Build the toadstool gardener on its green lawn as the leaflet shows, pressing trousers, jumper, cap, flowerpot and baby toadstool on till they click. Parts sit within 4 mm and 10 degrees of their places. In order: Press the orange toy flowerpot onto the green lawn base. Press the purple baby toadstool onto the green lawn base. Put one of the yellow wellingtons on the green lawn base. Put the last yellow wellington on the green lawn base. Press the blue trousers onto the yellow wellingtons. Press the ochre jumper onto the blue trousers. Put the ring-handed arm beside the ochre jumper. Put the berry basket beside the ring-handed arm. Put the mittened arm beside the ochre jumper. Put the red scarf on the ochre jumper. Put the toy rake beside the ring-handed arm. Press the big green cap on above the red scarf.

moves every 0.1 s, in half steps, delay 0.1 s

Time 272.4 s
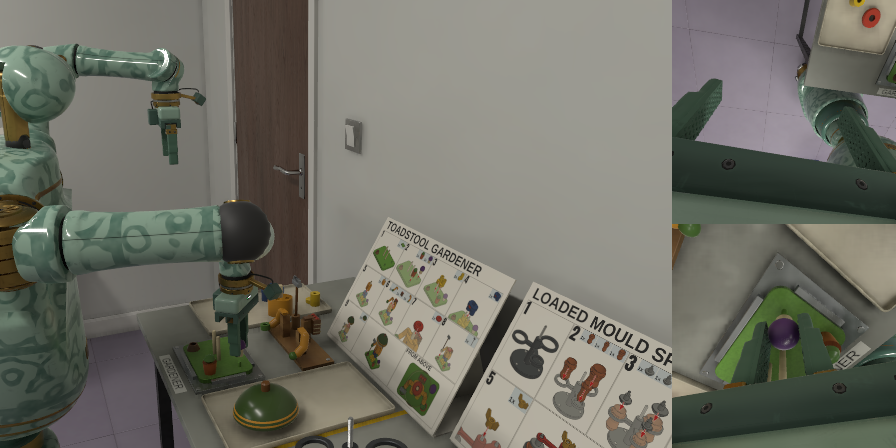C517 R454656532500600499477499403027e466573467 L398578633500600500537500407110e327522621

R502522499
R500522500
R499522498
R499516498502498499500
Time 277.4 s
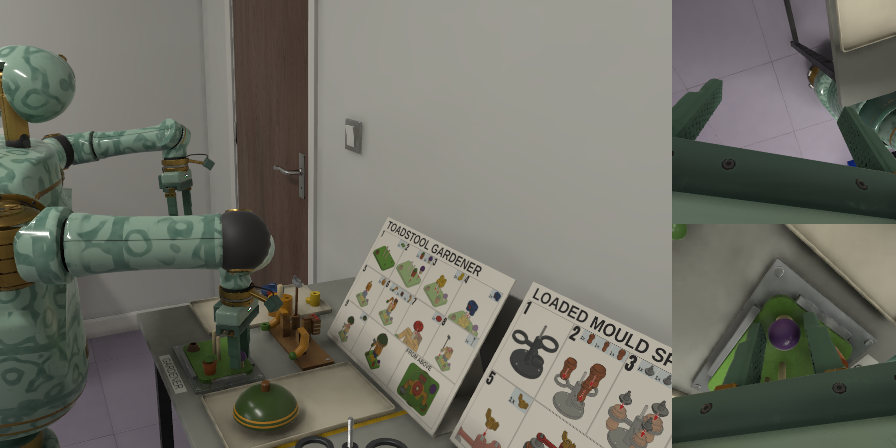C517 R454661532500600499478499402037e466575467 L403624643507599488489489401110e328578642

L606538421509570498500e617542500
L599526422512566499500e616526491
L588516425513562498500e606514486
L575512430510556497500e593510481
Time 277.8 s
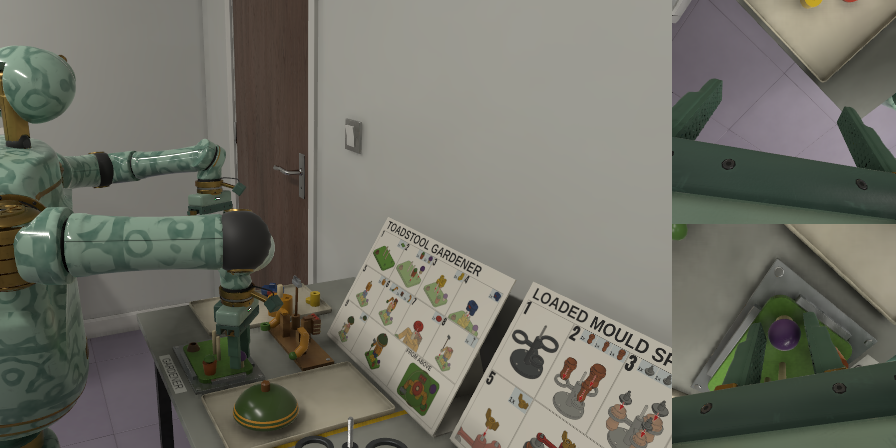C517 R454661532500600499478499402037e466575467 L425632627502600491442494419110e353587642

L561508438509548498500e577506480
L546506448507540500500e563502481
L535504459507530500500e545502484
L521500472504520499500e530500487
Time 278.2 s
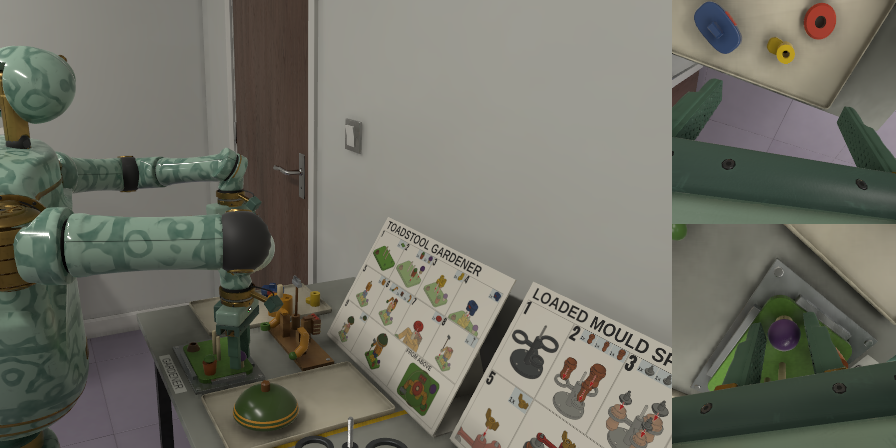C517 R454661531500600499478499402037e466575467 L439635614500600498417498444110e370588638

L511500484502512499500e515500494
L504500495502504499500
hold
hold
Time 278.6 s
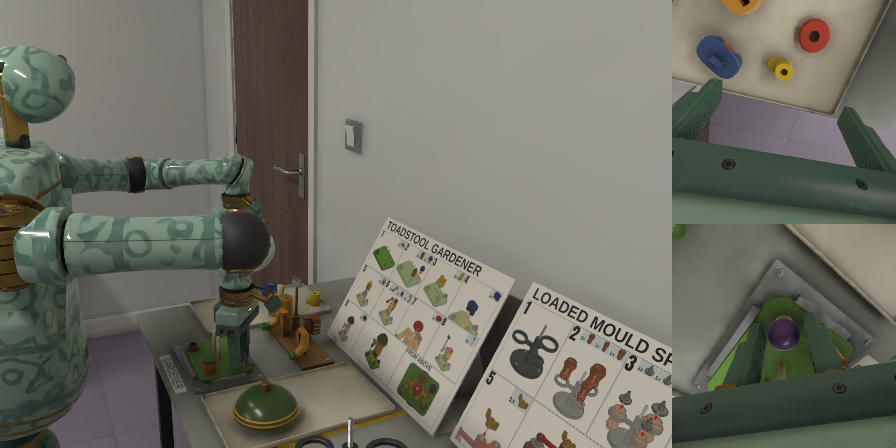C517 R454661531500600499478499402037e466575467 L442635610500600500412500453110e375588636

hold
hold
hold
L497498500
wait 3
